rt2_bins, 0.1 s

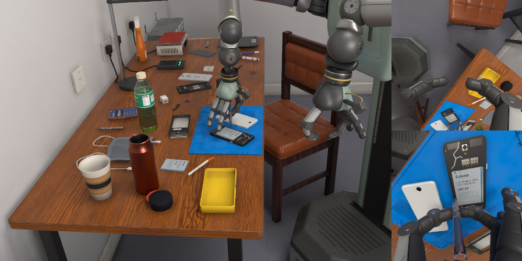R 484 -199 60, 1 -4 -100, 94 35 0, 5, tips 0 -13 129, 23 81 144, 0 10 131, -23 81 144. L 473 287 217, 18 1 -98, 98 -2 18, 26, tips 0 23 129, 23 -102 129, 0 -21 131, -23 -102 129. Base. Camera 1066 996 770, -30 -81 -49, -92 39 -8

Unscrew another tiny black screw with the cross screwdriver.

0 128 128 128 128 128 173 255 128 128 128 128 128 128 128 128 128 128 128 128 128 128 128 128 128 128 201 128 128 128 128 128 128 128 128 128 128 128 128 128 128 128
